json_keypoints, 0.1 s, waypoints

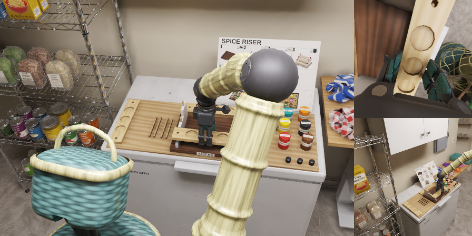R 668 -202 88, 0 1 -100, -99 12 0, 57. Camera -277 -271 1077, 72 14 -68, 11 -99 -8
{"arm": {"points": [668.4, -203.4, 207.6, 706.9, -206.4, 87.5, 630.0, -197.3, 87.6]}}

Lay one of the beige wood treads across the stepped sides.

{"arm": {"points": [668.6, -201.7, 197.5, 703.2, -205.1, 77.4, 633.6, -197.4, 77.6]}}
